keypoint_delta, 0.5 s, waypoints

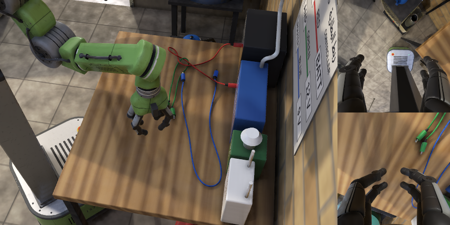R -62 854 609, -2 100 2, 94 1 35, 30, tips 18 -23 147, 18 23 146, -18 23 146, -18 -23 147. L -258 796 1179, 0 100 0, 56 0 -83, 126, tips 18 74 147, 18 -74 147, -18 -74 147, -18 74 147. Base. Camera 934, -1 80 60, 100 1 0

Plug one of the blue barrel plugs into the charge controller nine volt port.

R561493578526501474466500524t500501500i500500500m500499500r500501500 L500500500500500500500500500 B500500500
